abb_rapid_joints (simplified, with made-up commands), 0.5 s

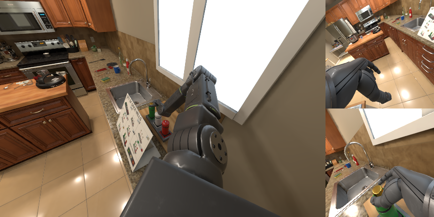R joints -47 98 -10 95 160 50 38, 439 -628 1091, 87 -3 -48, -3 -100 1, 21, tips 12 16 104, 13 63 106, 5 36 62, -9 34 55, -18 33 50. L joints -20 80 30 117 97 -66 6, 426 346 1253, -9 -24 -97, -94 34 0, 37, tips 12 -5 104, 13 -73 106, 5 -37 62, -9 -34 55, -18 -33 50. Torso joints 943. Base. Head -65 42. Camera 88 -76 1620, 31 -68 -67, -91 -42 0
T_ROB_R: MoveAbsJ [-46.8,98.2,-9.6,95.0,159.7,49.6,38.3], v10, fine, tool0;
T_ROB_R: g_MoveTo 21.5;
T_ROB_R: Set_thumb [12.5,15.5,104.3];
T_ROB_R: Set_index [12.6,62.8,105.7];
T_ROB_R: Set_middle [4.8,36.4,61.9];
T_ROB_R: Set_ring [-8.5,33.8,55.1];
T_ROB_R: Set_little [-17.7,32.7,50.2];
T_ROB_L: MoveAbsJ [-19.5,79.6,29.9,117.3,97.0,-65.6,6.4], v10, fine, tool0;
T_ROB_L: g_MoveTo 36.7;
T_ROB_L: Set_thumb [12.3,-5.3,104.5];
T_ROB_L: Set_index [12.9,-72.5,105.6];
T_ROB_L: Set_middle [5.5,-36.7,62.4];
T_ROB_L: Set_ring [-8.7,-33.9,55.5];
T_ROB_L: Set_little [-18.2,-33.0,50.1];
Set_torso [942.8];
Set_base [0.0,0.0,0.0];
Set_head [-65.0,41.7];

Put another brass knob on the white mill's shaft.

T_ROB_R: MoveAbsJ [-37.3,106.7,-24.2,98.9,160.0,48.8,45.2], v150, fine, tool0;
T_ROB_R: g_MoveTo 20.8;
T_ROB_R: Set_thumb [12.4,16.0,104.3];
T_ROB_R: Set_index [12.5,62.3,105.7];
T_ROB_R: Set_middle [4.7,37.1,61.5];
T_ROB_R: Set_ring [-8.6,33.2,54.6];
T_ROB_R: Set_little [-18.1,32.8,49.5];
T_ROB_L: MoveAbsJ [-19.5,79.5,29.9,117.2,97.0,-65.6,6.3], v10, fine, tool0;
T_ROB_L: g_MoveTo 36.8;
T_ROB_L: Set_thumb [12.2,-4.6,104.5];
T_ROB_L: Set_index [12.9,-73.2,105.6];
T_ROB_L: Set_middle [4.7,-36.2,62.2];
T_ROB_L: Set_ring [-8.7,-34.0,55.6];
T_ROB_L: Set_little [-18.0,-33.1,50.1];
Set_base [0.2,-0.1,0.0];
